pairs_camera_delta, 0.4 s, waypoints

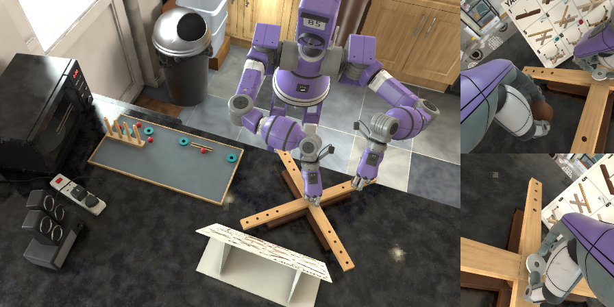R 302 165 1413, 0 57 82, 9 82 -57, 17, tips 17 24 107, 17 68 108, 6 44 63, -10 43 56. L 448 94 1336, -1 57 82, 35 -77 53, 27, tips 15 -26 124, 24 -69 125, 6 -67 126, -10 -43 55. Base. Camera 1345, 1 -57 -82

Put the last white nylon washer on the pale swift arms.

R: position x=+0 y=+5 z=+8 grip=-15 thumb thumb_x=+0 thumb_y=+3 thumb_z=-2 index index_x=+1 index_y=-4 index_z=-2 middle middle_x=+0 middle_y=+0 middle_z=+0 ring ring_x=+0 ring_y=+0 ring_z=+0 | L: position x=+0 y=+0 z=+0 grip=-15 thumb thumb_x=+1 thumb_y=-10 thumb_z=-2 index index_x=-2 index_y=+6 index_z=-1 middle middle_x=+0 middle_y=+5 middle_z=-2 ring ring_x=+0 ring_y=+0 ring_z=+0 | base forward=+0 left=+0 turn_left=+0.0
